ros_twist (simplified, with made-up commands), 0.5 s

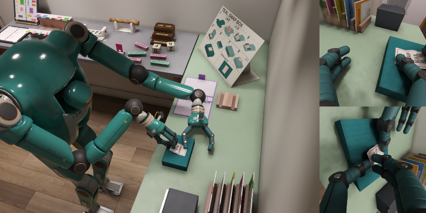R 533 10 63, 67 -5 -74, 74 -5 67, 0, tips 0 -11 145, 12 5 146, -12 5 146. L 636 43 43, 21 -92 -34, -97 -25 8, 86, tips 0 53 146, 12 -50 147, -12 -51 147. Base. Camera 719 -611 989, -24 64 -73, 95 30 -5

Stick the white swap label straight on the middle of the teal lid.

right_twist: {linear: {x: 0.001, y: 0.000, z: 0.001}, angular: {x: 0.00, y: 0.00, z: 0.00}}
right_gripper: {position: 0.000}
right_thumb: {thumb_x: 0.000, thumb_y: 0.000, thumb_z: 0.000}
right_index: {index_x: 0.000, index_y: 0.000, index_z: 0.000}
right_middle: {middle_x: 0.000, middle_y: 0.000, middle_z: 0.000}
left_twist: {linear: {x: 0.000, y: -0.044, z: 0.014}, angular: {x: 0.00, y: 0.01, z: -0.03}}
left_gripper: {position: 0.086}
left_thumb: {thumb_x: 0.000, thumb_y: 0.000, thumb_z: 0.000}
left_index: {index_x: 0.000, index_y: 0.000, index_z: 0.000}
left_middle: {middle_x: 0.000, middle_y: 0.000, middle_z: 0.000}
cmd_vel: {linear: {x: 0.000, y: 0.000}, angular: {z: 0.000}}
